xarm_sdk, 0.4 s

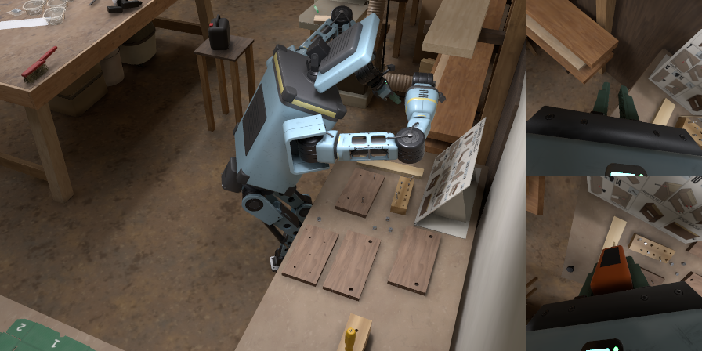R 503 -70 1027, 0 0 -100, 14 -99 0, 42. L 504 172 993, 71 0 -70, 1 -100 0, 18. Base. Camera -169 -1663 2312, 3 73 -68, 100 -8 -5
right.set_servo_cartesian([503.3, -70.0, 1026.9, 180.0, -0.2, 7.9])
right.set_gripper_position(323)
left.set_servo_cartesian([503.9, 171.5, 993.4, 179.9, -45.4, 0.4])
left.set_gripper_position(136)
base.move(0.0, 0.0, 0.0)

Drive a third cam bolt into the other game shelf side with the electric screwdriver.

right.set_servo_cartesian([487.5, -152.1, 1029.0, 180.1, -0.4, 0.7])
right.set_gripper_position(246)
left.set_servo_cartesian([503.7, 171.8, 993.4, 179.9, -45.4, 0.5])
base.move(0.0, 0.1, 0.0)
